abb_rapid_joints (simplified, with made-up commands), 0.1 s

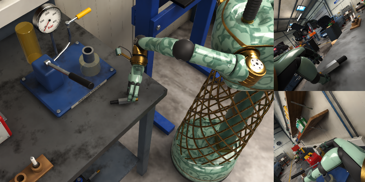R joints 158 69 52 112 -71 -19 93, 434 -144 366, 29 95 -8, 96 -28 9, 81, tips 13 -10 103, 18 89 104, 3 90 105. L joints 107 -10 41 63 94 104 -22, 469 154 34, 24 39 -89, 11 -92 -38, 42, tips 13 -12 105, 20 -66 105, 5 -66 105. Torso joints 665. Camera 490 828 1011, -4 -58 -82, -100 4 2
T_ROB_R: MoveAbsJ [157.8,69.3,52.4,111.9,-70.7,-18.5,92.9], v10, fine, tool0;
T_ROB_R: g_MoveTo 80.6;
T_ROB_R: Set_thumb [12.6,-10.3,103.3];
T_ROB_R: Set_index [17.8,89.0,104.3];
T_ROB_R: Set_middle [3.4,89.6,105.3];
T_ROB_L: MoveAbsJ [107.2,-9.5,41.1,63.1,93.5,103.8,-21.8], v10, fine, tool0;
T_ROB_L: g_MoveTo 42.3;
T_ROB_L: Set_thumb [13.3,-11.5,104.6];
T_ROB_L: Set_index [19.9,-66.4,105.2];
T_ROB_L: Set_middle [5.5,-66.5,105.3];
Set_torso [664.7];

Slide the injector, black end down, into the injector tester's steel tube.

T_ROB_R: MoveAbsJ [157.9,69.4,52.3,112.0,-70.9,-18.5,93.0], v10, fine, tool0;
T_ROB_L: MoveAbsJ [106.8,-9.4,41.1,63.3,93.6,103.6,-21.1], v30, fine, tool0;
T_ROB_L: g_MoveTo 42.2;
T_ROB_L: Set_thumb [13.1,-11.2,104.8];
T_ROB_L: Set_index [20.3,-66.1,105.8];
T_ROB_L: Set_middle [5.4,-66.1,105.3];
